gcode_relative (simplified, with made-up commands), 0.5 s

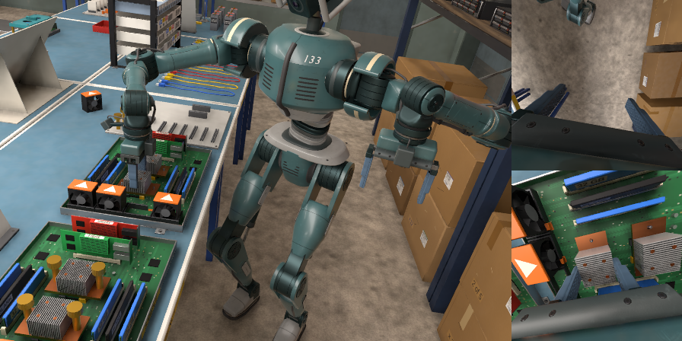R 514 -189 52, 0 0 -100, -87 -49 0, 56. L 351 408 219, 0 0 -100, -26 97 0, 110. Base. Camera 1183 567 679, -74 -44 -50, -57 81 12

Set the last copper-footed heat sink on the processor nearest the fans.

T1 G91 G1 X-0.4 Y-0.5 Z-3.1 A0.0 B-0.2 C0.0 S70.9
